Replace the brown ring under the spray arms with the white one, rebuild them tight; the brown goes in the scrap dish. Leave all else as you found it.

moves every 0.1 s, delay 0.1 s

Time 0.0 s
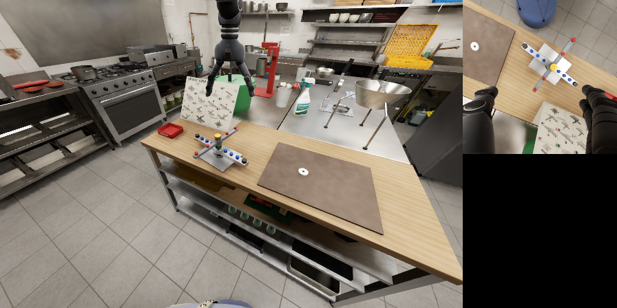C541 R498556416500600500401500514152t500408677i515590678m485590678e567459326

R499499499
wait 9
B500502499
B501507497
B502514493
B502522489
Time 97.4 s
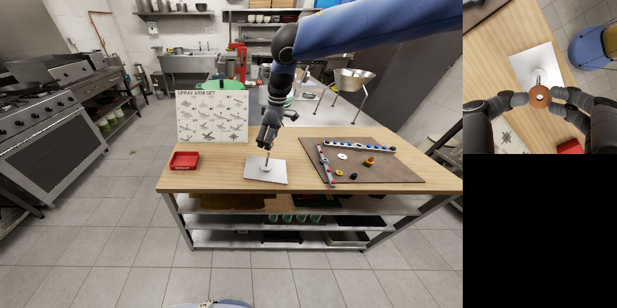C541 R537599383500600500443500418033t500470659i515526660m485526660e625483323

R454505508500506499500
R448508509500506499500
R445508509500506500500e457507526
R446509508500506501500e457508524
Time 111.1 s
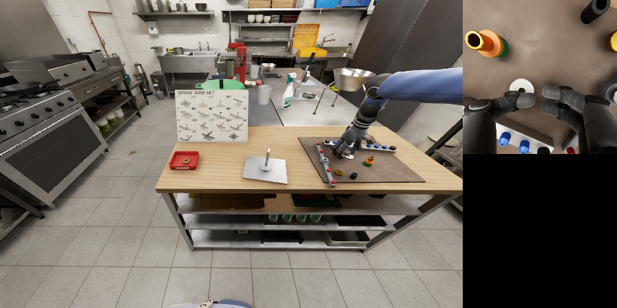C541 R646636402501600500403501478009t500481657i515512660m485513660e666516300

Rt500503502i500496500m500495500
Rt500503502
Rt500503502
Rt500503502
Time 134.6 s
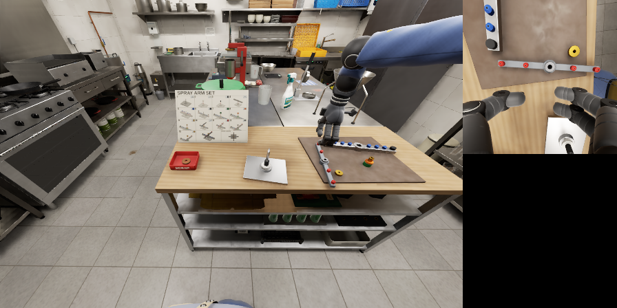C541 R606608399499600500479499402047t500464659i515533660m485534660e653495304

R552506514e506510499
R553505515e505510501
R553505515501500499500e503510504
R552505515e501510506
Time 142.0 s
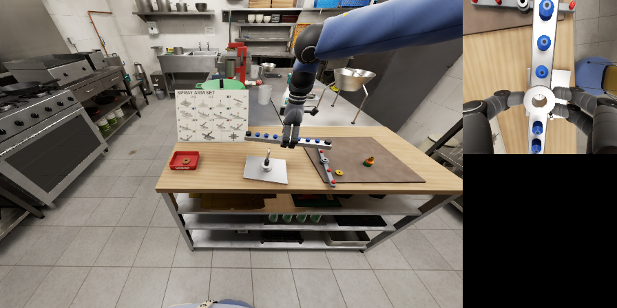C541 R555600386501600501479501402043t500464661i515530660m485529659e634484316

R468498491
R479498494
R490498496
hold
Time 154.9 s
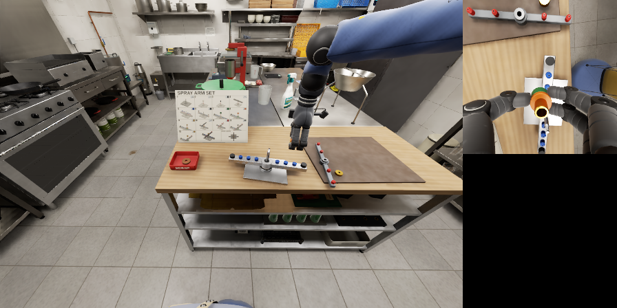C541 R563601383501600500479500402024t500475658i515521660m485522660e641489313

R453499497
R465499497
R477499498
R489499498
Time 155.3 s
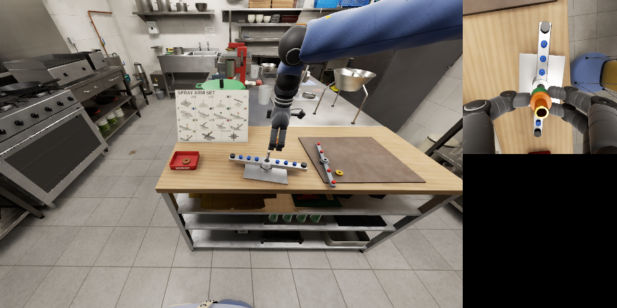C541 R545601383501600500479500402024t500475658i515521660m485522660e629487322

hold
hold
hold
R498503500
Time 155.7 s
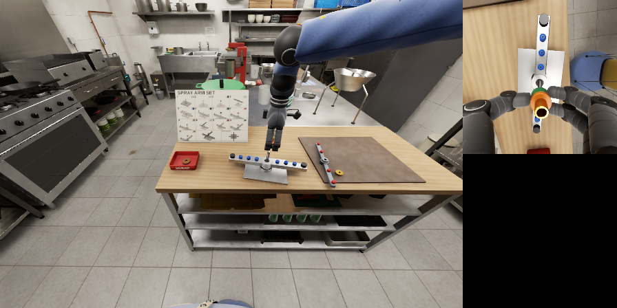C541 R541601382500600500479500402024t500475658i515521660m485522660e628487323

R498508500
R499511499
R499512499
R499513499t500505499i500493497m500493497e500507505
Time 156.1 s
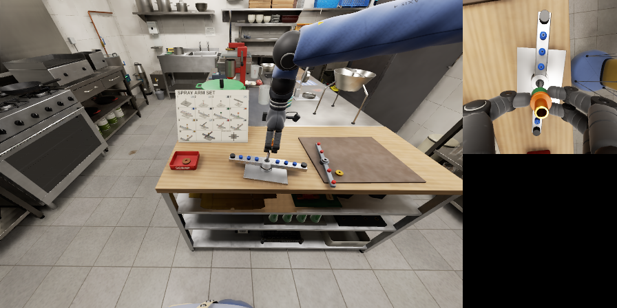C541 R541605382500600500479500402024t500475658i515521660m485522660e628489324

R499515499
R499516499
R499518500
R499521500
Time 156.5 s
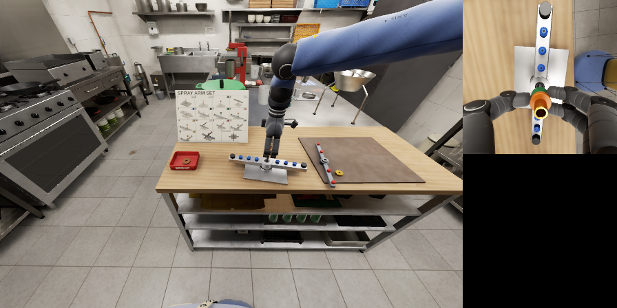C541 R541612383500600500479500402025t500474658i515521660m485522660e628493327

R499523499
R499519499
R499512499
R499505499e499503502
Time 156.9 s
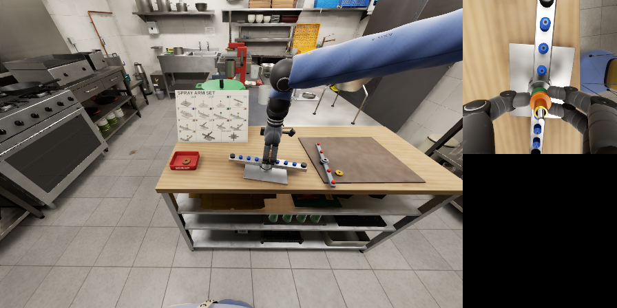C541 R541620382500600500479500402025t500474658i515521660m485522660e628498330

hold
hold
hold
Rt500503499i500497498m500496498
Rt500499500i500499500m500499500
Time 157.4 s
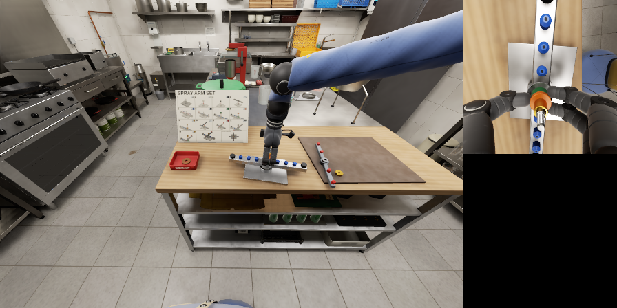C541 R541623383500600500479500402025t500474658i515521660m485522660e628498330

Rt500498500i500502500m500501500
R499498499t500497500i500503500m500503500
R499491499t500497500i500504500m500505500
R499481499t500493500i500510500m500509500
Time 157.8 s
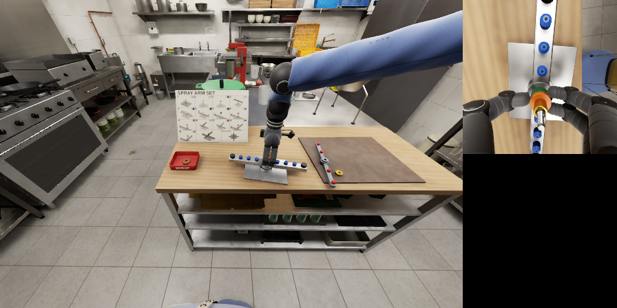C541 R541623383500600500479500402028t500472658i515522660m485523660e628498330

R499468499i500510500m500509500
R499459499
R501458500e499479487
R504465500500499499500e500481487
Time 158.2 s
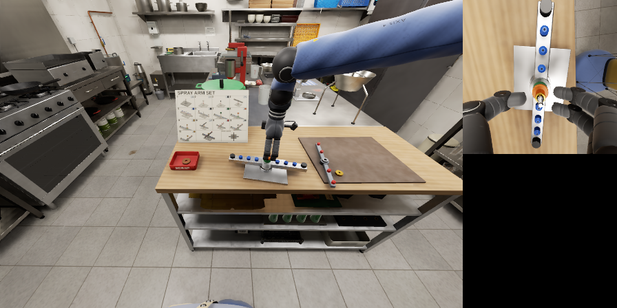C541 R541611382500600500479500402044t500466658i515532660m485532660e629493326

R510476501500494499500e504488488
R517487501500488500500e510495489
R524495502499483500500e515499488
R528499503500482500500e516501488
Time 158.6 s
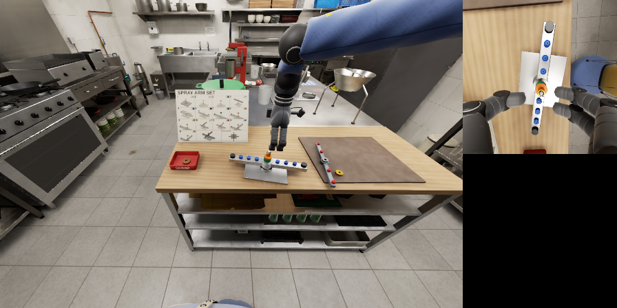C541 R544600383500600501485501401046t500465658i515533660m485533660e631486320

R530500503500482500500e517502487
R532500503500482499500
R534502503500482499500
R534504503500483500500
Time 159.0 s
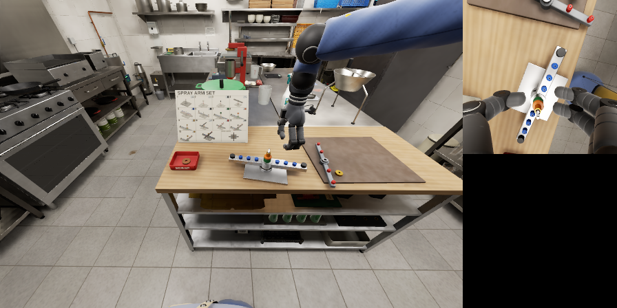C541 R559600385500600500516500401046t500465658i515533660m485534660e638486314

R530505503500483500500
R524505502501483499500e510502491
R520504502501484499500e508501492
R521505501500483499500e509503492
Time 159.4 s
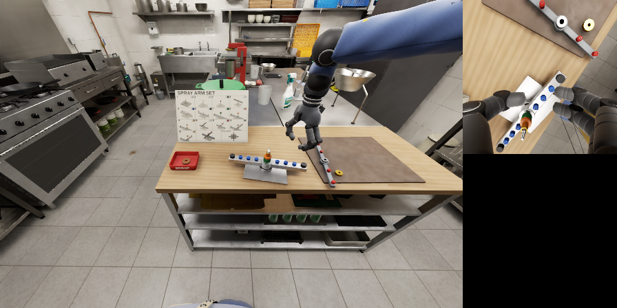C541 R571603386499600500538500407046t500465658i515533660m485534660e644488309

R525507502500482500500e511506492
R528508503500482500500
R530508503500482500500
R530509503501482500500
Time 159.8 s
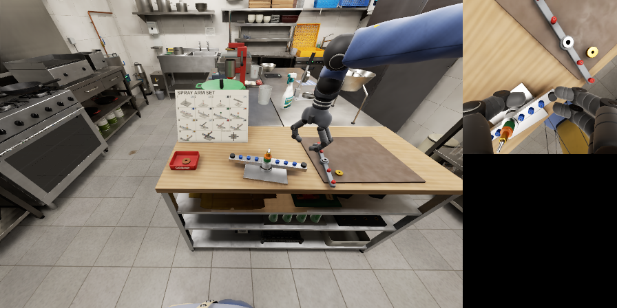C541 R583606387500600500563500423046t500465658i515533660m485534660e648489305

R529509503501482499500
R529509503501482499500e509504493
R529508503500482500500
R529508502500482500500
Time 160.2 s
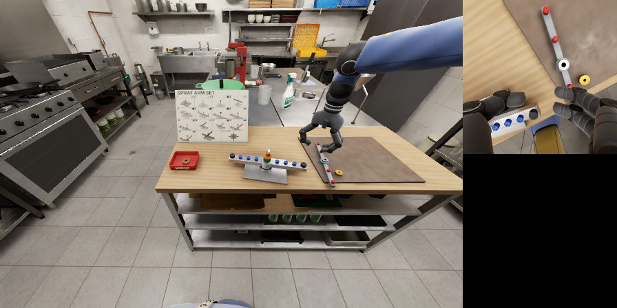C541 R596611389500600500582500443046t500465658i515533660m485534660e653491301

R528508502500483499500e513515494
R524507502501484499500e514519496
R517505501501486499500e510514497
R509502501500487500500
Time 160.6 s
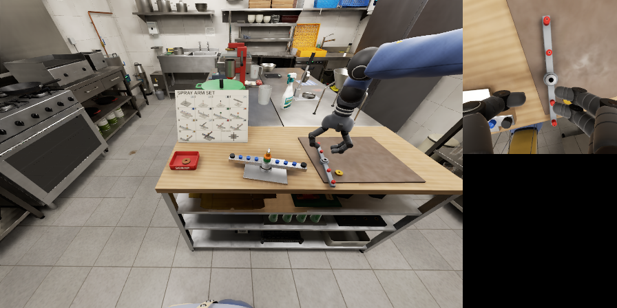C541 R609615390500600500594500466046t500465658i515533660m485534660e658496298

R508504500500491500500
R510508500
R509513500
R505514500
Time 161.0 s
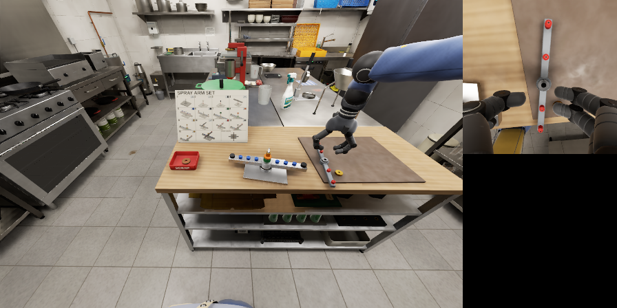C541 R614618390500600500598500479046t500465658i515533660m485534660e660498297

R502509500
hold
hold
hold
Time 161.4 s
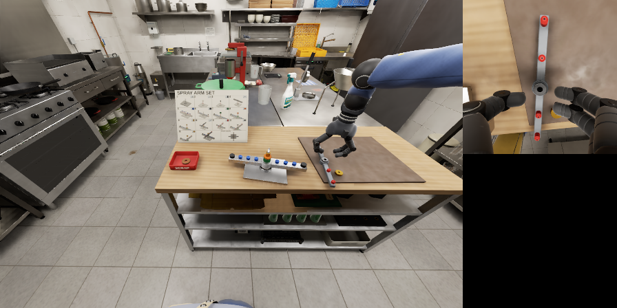C541 R615622391500600500598500479046t500465658i515533660m485534660e661501297

R499504499500499499500
R499511499e504515505
R499518499e508525506
R500523499
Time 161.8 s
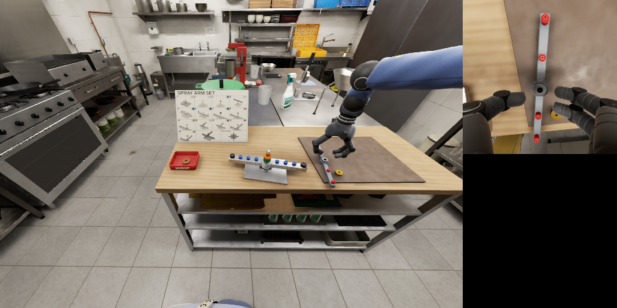C541 R616624391501600500598499480046t500465658i515533660m485534660e662503298

R499523499
R498518499
R498512499
R499508499
